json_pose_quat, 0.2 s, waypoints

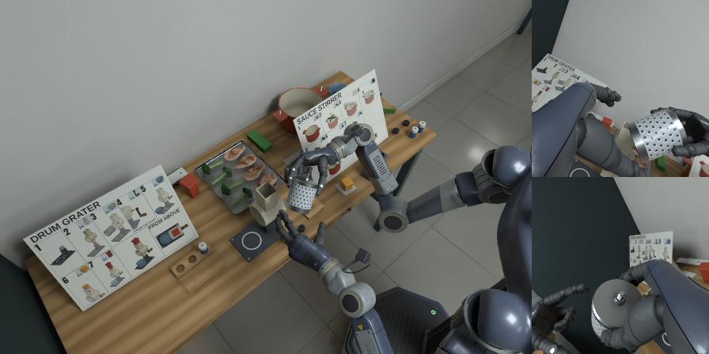R 564 11 328, -9 94 -32, 97 15 19, 65, tips 14 8 125, 23 88 127, 6 86 125, -10 42 56, -22 41 51. L 534 111 321, 43 -85 -29, -88 -32 -36, 96, tips 15 13 123, 24 -106 124, 7 -106 125, -10 -40 66, -21 -39 59. Base. Camera 421 579 1173, 24 -53 -81, -92 -40 -1
{"right": {"position": [0.564, 0.011, 0.328], "rotation": [0.390, -0.485, -0.652, -0.434], "gripper": 0.065, "thumb": [0.014, 0.008, 0.125], "index": [0.023, 0.088, 0.127], "middle": [0.006, 0.086, 0.125], "ring": [-0.010, 0.042, 0.056], "little": [-0.022, 0.041, 0.051]}, "left": {"position": [0.534, 0.111, 0.321], "rotation": [0.208, 0.592, -0.543, 0.558], "gripper": 0.096, "thumb": [0.015, 0.013, 0.123], "index": [0.024, -0.106, 0.124], "middle": [0.007, -0.106, 0.125], "ring": [-0.010, -0.040, 0.066], "little": [-0.021, -0.039, 0.059]}, "base": [0.000, 0.000, 0.000]}

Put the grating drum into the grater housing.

{"right": {"position": [0.564, 0.012, 0.327], "gripper": 0.050, "thumb": [0.015, 0.037, 0.122], "index": [0.023, 0.085, 0.128], "middle": [0.006, 0.066, 0.121], "ring": [-0.011, 0.042, 0.057], "little": [-0.021, 0.041, 0.052]}, "left": {"position": [0.542, 0.093, 0.313], "rotation": [0.208, 0.594, -0.544, 0.555], "thumb": [0.015, 0.009, 0.124], "index": [0.024, -0.098, 0.125], "middle": [0.007, -0.102, 0.125]}}
